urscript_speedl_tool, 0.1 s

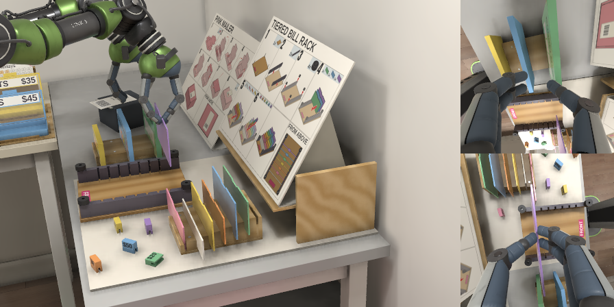R -174 503 1334, -2 93 -36, -97 -10 -22, 0, tips 0 -7 145, 12 7 146, -12 7 146. L -270 525 1559, 0 100 -1, 100 0 0, 31, tips 0 24 145, 12 -23 146, -12 -24 147. Base. Camera 691, -2 41 91, 100 5 0

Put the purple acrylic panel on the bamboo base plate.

speedl(in_tool([-0.043, -0.003, 0.081, 0.00, 0.00, 0.00]), a=5) # right
rq_move(254) # right
set_thumb([0.000, 0.000, 0.000]) # right
set_index([0.000, 0.000, 0.000]) # right
set_middle([0.000, 0.000, 0.000]) # right
speedl(in_tool([0.000, 0.000, 0.000, 0.00, 0.00, 0.00]), a=5) # left
rq_move(193) # left
set_thumb([0.000, 0.000, 0.000]) # left
set_index([0.000, 0.000, 0.000]) # left
set_middle([0.000, 0.000, 0.000]) # left
set_base([0.000, 0.000, 0.00])
